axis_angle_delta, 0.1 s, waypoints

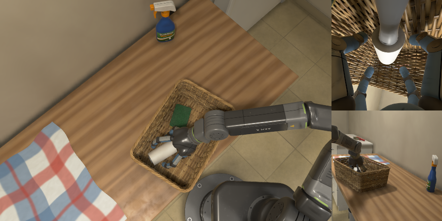R 243 370 59, -20 59 -78, -96 3 27, 92, tips 0 -55 147, 57 8 147, 0 53 147, -52 0 146. Camera 82 369 1048, 30 1 -95, 4 -100 0

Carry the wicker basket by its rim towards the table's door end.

position: 0.0 -1.3 6.0; rotation: -0.37 0.53 -0.77 8.5; gripper: 9.3; thumb: 0.0 -0.1 0.0; index: 0.0 -0.6 0.0; middle: 0.0 0.0 0.0; ring: 0.0 0.0 0.0
